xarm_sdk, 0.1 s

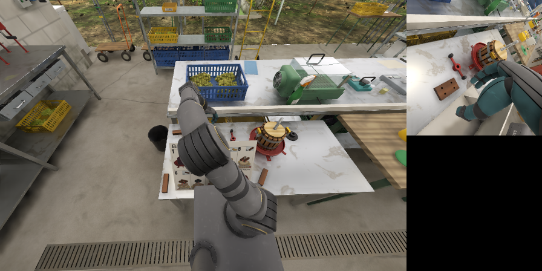R 470 118 282, -9 12 -99, 25 -96 -14, 48, tips 13 10 104, 17 70 105, 4 70 105. Base. Camera 12 157 807, 58 -2 -82, -4 -100 0
arm.set_servo_cartesian([469.7, 117.9, 281.6, -171.8, 3.1, 15.0])
arm.set_gripper_position(504)
arm.move_thumb(12.6, 9.5, 104.4)
arm.move_index(17.4, 70.1, 105.5)
arm.move_middle(3.6, 69.7, 105.5)
base.move(0.0, 0.0, 0.0)

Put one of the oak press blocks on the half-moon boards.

arm.set_servo_cartesian([511.0, 157.9, 231.8, -171.9, -1.0, 33.0])
arm.set_gripper_position(481)
arm.move_thumb(12.7, 13.8, 104.5)
arm.move_index(17.9, 68.9, 105.5)
arm.move_middle(3.6, 69.9, 104.9)
base.move(0.0, -0.1, 0.0)
